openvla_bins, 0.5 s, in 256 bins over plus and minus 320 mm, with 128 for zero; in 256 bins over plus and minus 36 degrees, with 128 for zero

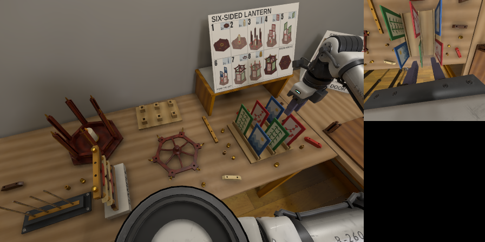R 392 -41 600, -1 62 79, 89 -35 28, 33. Base. Head 0 52. Camera 680, 0 -62 -79

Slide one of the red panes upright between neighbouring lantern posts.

147 136 141 127 142 146 77 128 128 128 128 128
